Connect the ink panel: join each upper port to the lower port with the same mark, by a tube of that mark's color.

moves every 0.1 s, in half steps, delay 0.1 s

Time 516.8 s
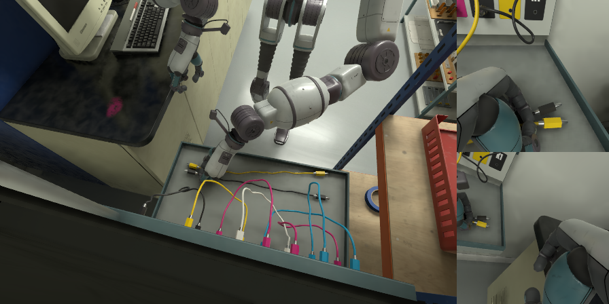C563 R459642390497600502432500427016t524533633i525584636m509555593e394567486 L467686329445581521518488597000t525444632i528428633m509446589e605633395

Lm500500496
Li503522487m500500496
Lm500500496
L499502502m501500496
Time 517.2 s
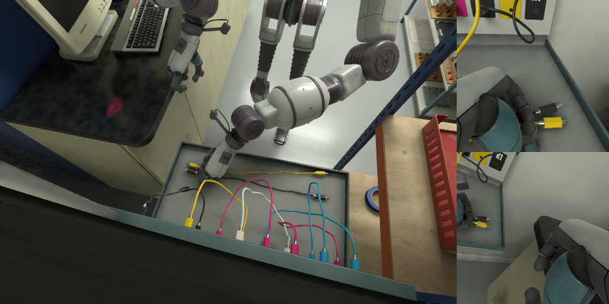C563 R459642390497600502432500427016t524533633i525584636m509555593e394567486 L467686329445581521518487597000t526444632i528428633m508446584e606633395

L501490504t504478484
L501476502m500499497
L500466500i504521487
L500474500t503481487i503518490m500499498
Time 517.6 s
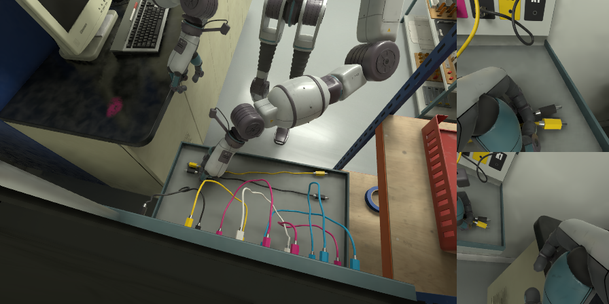C563 R458642390497600502432500427016t524533633i525584636m509555593e394567486 L467683330445581521518487597000t525444632i528428634m509446580e606633395

L502492501t502485490i502515493m500499497
Lt502488493i502511495
Lt502489494i502510496m500499499
Lm500500501
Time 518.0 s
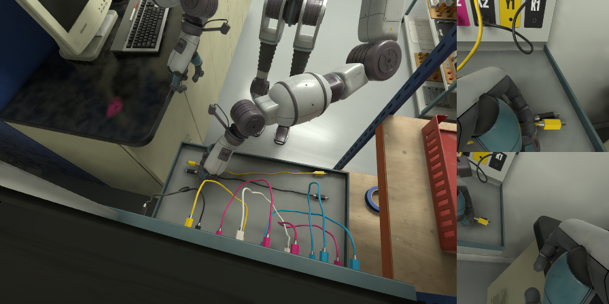C563 R458642390497600502432500427016t524533633i525584636m509555593e394567486 L467680330445581521518487597000t525445633i527428634m509444576e606632394

Li502511495
Lt502488493
Lm500500501
L501502502
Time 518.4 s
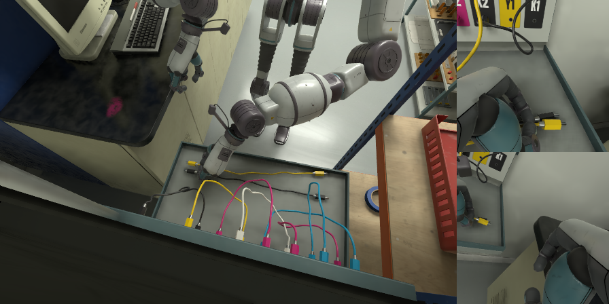C563 R458642390497600502432500427016t524533633i525584636m509555593e394567486 L467680330445581522518486597000t525445633i527428635m509444577e606632394

L504496505502498501500e506498498
L507490509503492503500e511502503
L509482510508484506500e510512514
L510480514510478508500e507522525
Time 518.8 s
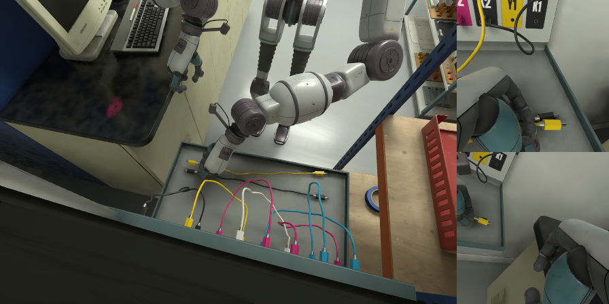C563 R458642390497600502432500427016t524533633i525584636m509555593e394567486 L468678330444580521516486598000t525445634i527428635m509444578e608632394

L507476511513472511500e500526529
L504476505513468511500t502487492i502512494e494526533
L502480501514466513500t503484490i503515492e489528534
L504480501514466513500t503482488i503517490
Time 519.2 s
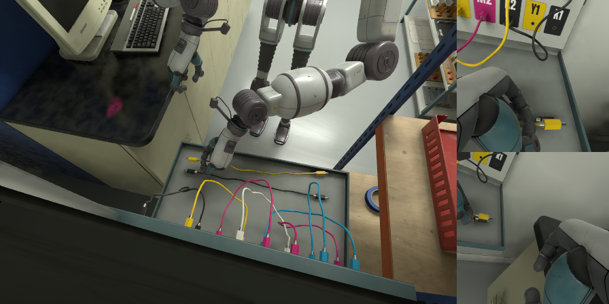C563 R459642390497600502432500427016t524533633i525584636m509555593e394567486 L469673332435574516499478597000t525445633i527428635m509444578e608637400

L503480503516466512500t504479486i504520489
L503478503516466512500t503477483i503522486
L501480504516466512500t502475481i501524484
L501482504513466511500t504475481
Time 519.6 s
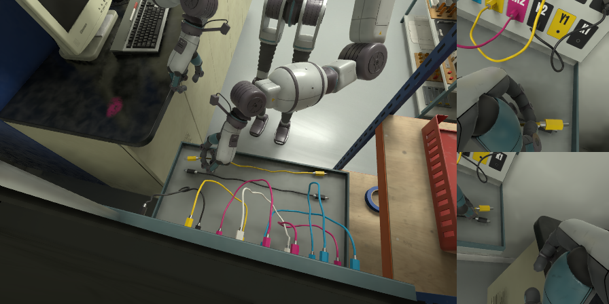C563 R458642390497600502432500427016t524533633i525584636m509555593e394567486 L470668332425566507478466591000t525444634i528428635m509444578e605642407

L501480504513466511500e476514525
L501480504514466513500e488502503
L500480500516466512500e487498497
L499484498515468510500t505475481e483498498
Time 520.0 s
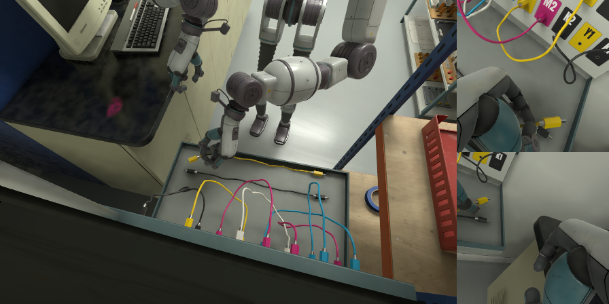C563 R458642390497600502432500427016t524533633i525584636m509555593e394567486 L470663332419559494460454580000t525445634i527428635m509444578e601645412

L497486497510478508500t504478484i504521487e487498497
L499494498t503482488i503518490m500500499
Lt502485491i502514493m500499498
Lt501487491i501513493m500500499
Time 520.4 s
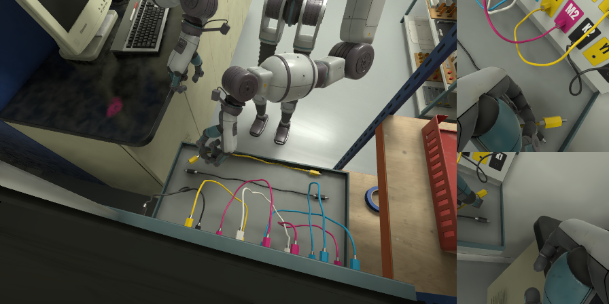C563 R458642390497600502432500427016t524533633i525584636m509555593e394567486 L470661331418555485451446569000t526445634i529428636m509444578e598645411

Lm500500501
Lt502486491i502513493
hold
hold
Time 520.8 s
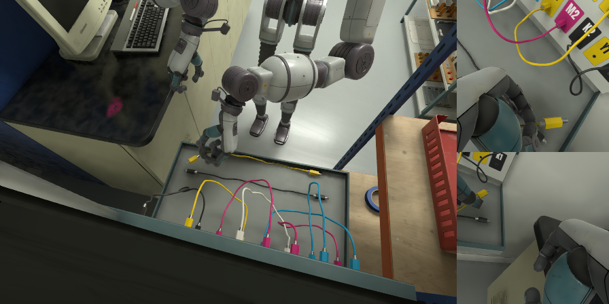C563 R459642390497600502432500427016t524533633i525584636m509555593e394567486 L470661331418555485451446569000t525446634i528428636m509444578e598645411

hold
hold
L502496499502496501500e501496496
L502490501505490503500e503492489
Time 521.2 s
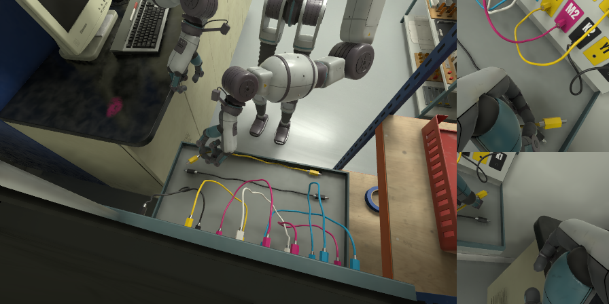C563 R458642390497600502432500427016t524533633i525584636m509555593e394567486 L470661331418555485451446569000t524446634i527428636m509444578e598645411

L507478502509482504500e500488484
L509474504514476505500e488494493
L511466503516470506500t503485490i503514492e474502505
L509464502517468508500t503482488i503516490e462504513
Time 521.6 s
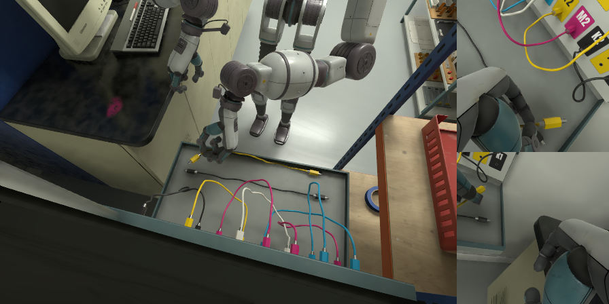C563 R459642390497600502432500427016t524533633i525584636m509555593e394567486 L471657331419554478445441559000t524446634i527428636m509444578e598643409

L506464492517468508500t504480487i504519489e455500508
L501464481517468508500t504478484i504521487e447494502
L497470466519468507500t505475482i505523485e440486494
L493474452516470506500t505473480i505525483e438478486
